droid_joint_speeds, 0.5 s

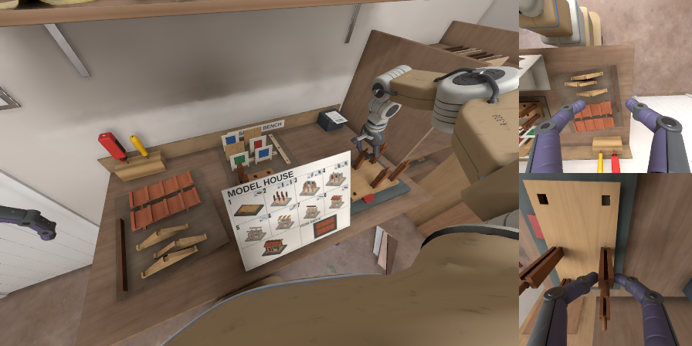R joints 93 51 -118 46 -70 4 90, 419 -627 140, 1 -26 -97, 100 -2 2, 20, tips 0 -18 145, 0 19 146. L joints 148 42 -123 124 -75 38 76, 308 294 366, 0 0 -100, -1 100 0, 60, tips 0 38 146, 0 -38 147. Torso joints 628. Base. Head -21 50. Camera 88 -29 643, 60 -23 -77, -36 -93 0

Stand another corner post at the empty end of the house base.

[0.22, 0.04, 0.02, 0.09, -0.21, -0.06, -0.04, 0.73, 0.000, -0.013, 0.002, 0.000, 0.012, 0.000, 0.00, 0.00, 0.00, 0.01, 0.00, 0.00, 0.00, 0.52, 0.000, 0.000, 0.000, 0.000, 0.000, 0.000, 0.000, 0.000, 0.000, 0.000, 0.00, 0.00]
